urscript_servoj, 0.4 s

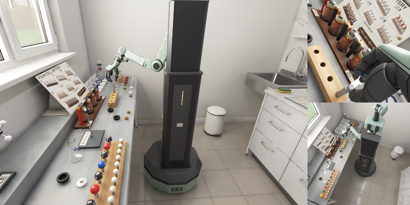R joints -68 18 93 29 -88 -50, 189 550 174, 1 0 -100, -53 85 -1, 27, tips 20 33 149, 31 79 150, 8 79 150, -13 48 80. Torso joints 774. Base. Camera -1231 273 627, 90 -6 -44, -6 -100 1
servoj([-1.1782, 0.3170, 1.6289, 0.5067, -1.5398, -0.8647])
rq_move(195)
set_thumb([0.020, 0.033, 0.149])
set_index([0.031, 0.079, 0.150])
set_middle([0.008, 0.079, 0.150])
set_ring([-0.013, 0.048, 0.080])
set_torso([0.774])
set_base([0.000, 0.000, 0.0000])

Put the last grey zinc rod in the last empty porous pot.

servoj([-1.1775, 0.3015, 1.5668, 0.5091, -1.4763, -0.8938])
rq_move(214)
set_thumb([0.020, 0.039, 0.149])
set_index([0.031, 0.075, 0.150])
set_middle([0.008, 0.074, 0.150])
set_ring([-0.013, 0.049, 0.079])
set_base([0.000, 0.000, -0.0006])
